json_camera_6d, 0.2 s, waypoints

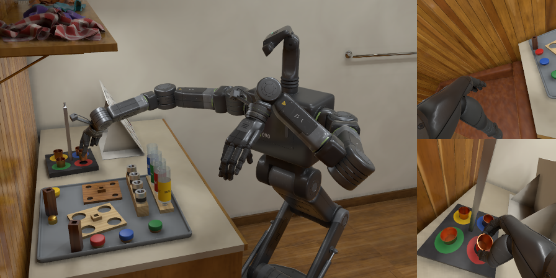R -535 55 1881, -33 91 26, -30 -36 88, 30, tips 15 23 124, 24 68 126, 6 68 125, -10 43 56, -22 42 51. L 79 76 1216, -1 92 38, 67 -28 69, 96, tips 15 12 123, 21 -106 124, 4 -106 125, -13 -107 122, -28 -104 102. Base. Camera 1665, 1 -93 -38
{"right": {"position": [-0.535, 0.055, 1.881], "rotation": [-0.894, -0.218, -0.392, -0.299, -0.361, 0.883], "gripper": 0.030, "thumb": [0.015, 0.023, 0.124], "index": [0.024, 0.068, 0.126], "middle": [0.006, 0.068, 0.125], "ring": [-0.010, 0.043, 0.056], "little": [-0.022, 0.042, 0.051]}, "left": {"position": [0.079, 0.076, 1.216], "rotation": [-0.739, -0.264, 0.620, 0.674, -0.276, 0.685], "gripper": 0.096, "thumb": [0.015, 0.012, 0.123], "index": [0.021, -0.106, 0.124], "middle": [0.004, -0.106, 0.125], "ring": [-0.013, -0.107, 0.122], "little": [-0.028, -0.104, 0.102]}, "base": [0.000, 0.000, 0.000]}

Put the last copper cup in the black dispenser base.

{"right": {"position": [-0.537, 0.074, 1.888], "rotation": [-0.902, -0.189, -0.389, -0.299, -0.377, 0.877], "gripper": 0.015, "thumb": [0.016, 0.038, 0.121], "index": [0.023, 0.060, 0.123], "middle": [0.006, 0.062, 0.123], "ring": [-0.010, 0.043, 0.056], "little": [-0.021, 0.042, 0.051]}, "left": {"position": [0.078, 0.076, 1.216], "rotation": [-0.739, -0.266, 0.619, 0.674, -0.274, 0.687], "gripper": 0.096, "thumb": [0.015, 0.012, 0.123], "index": [0.021, -0.106, 0.124], "middle": [0.004, -0.106, 0.125], "ring": [-0.013, -0.107, 0.122], "little": [-0.028, -0.104, 0.102]}, "base": [0.000, 0.000, -0.001]}
